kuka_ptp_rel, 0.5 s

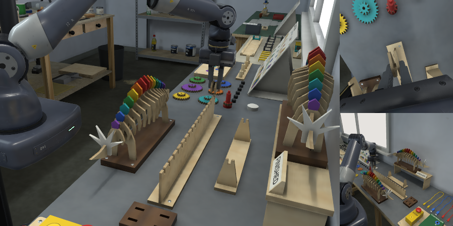R joints -42 60 45 0 75 -48, 517 417 132, 0 0 -100, 100 0 0, 17. Torso joints 505. Base. Camera 721 -600 491, -30 86 -42, 94 35 4

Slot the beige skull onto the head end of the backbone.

PTP_REL {A1 -5.37, A2 -16.07, A3 21.78, A4 -3.96, A5 -9.02, A6 6.86}
GRIP(0.1)
